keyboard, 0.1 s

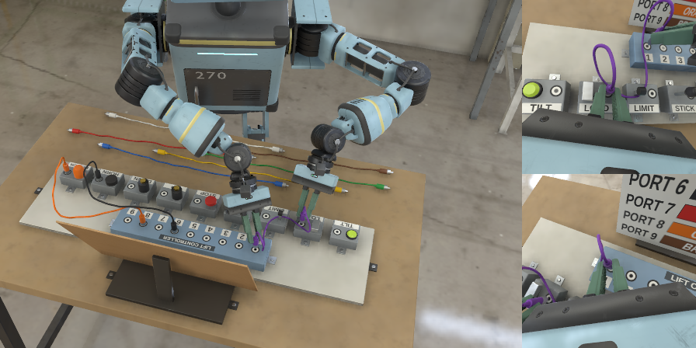R 31 1147 920, 23 77 -59, -94 1 -35, 13. L 162 1154 1010, -26 77 -58, -91 0 41, 13. Base. Camera 1234, 3 71 71, 100 -4 0

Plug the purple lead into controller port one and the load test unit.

R> f3 x13 L> x13
